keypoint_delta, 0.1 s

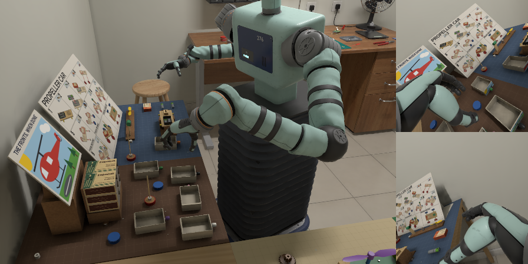R -138 546 1404, -8 30 -95, -99 5 10, 81, tips 13 -10 103, 18 89 104, 3 90 105. L -51 490 728, -7 98 20, 98 10 -16, 46, tips 12 -10 105, 18 -68 105, 4 -69 105. Base. Camera 637, 0 52 85, 100 1 0

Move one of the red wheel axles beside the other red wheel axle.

R500500500 L497505509499504454496503479t500500500i500500500m500500500 B500500500
